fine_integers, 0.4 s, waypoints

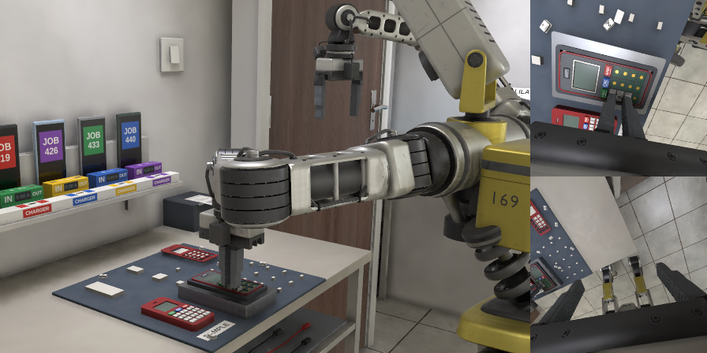R 401 -44 332, 0 0 -100, 0 -100 0, 110. L 297 357 60, 0 0 -100, -97 -23 0, 11. Base. Camera -486 1020 466, 71 -67 -20, -68 -73 2
40128,-4398,33207,31408,4,6,11000,29733,35700,6047,24627,-19498,28,1118,0,0,0

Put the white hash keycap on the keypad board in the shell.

40126,-4401,33209,31409,4,7,11000,31270,33196,7720,23046,-21347,31,1518,-2,0,0
